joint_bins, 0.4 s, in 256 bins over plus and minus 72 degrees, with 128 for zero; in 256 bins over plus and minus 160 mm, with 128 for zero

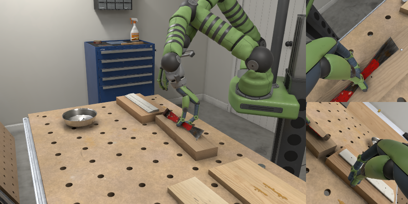R joints -45 49 1 103 -72 0 51, 476 284 117, 5 11 -99, 44 89 12, 0, tips 15 40 145, 25 47 145, 6 48 145. L joints -26 65 -92 124 41 58 127, 335 541 51, 15 28 -95, 89 37 26, 8, tips 18 -24 147, 19 -49 140, 5 -44 136. Torso joints 519. Camera 148 1539 502, 28 -90 -34, -95 -30 1

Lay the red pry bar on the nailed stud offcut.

128 128 128 128 128 128 128 0 128 128 128 128 128 128 128 128 128 126 127 126 130 127 128 127 63 125 129 128 131 117 131 129 111 135 128
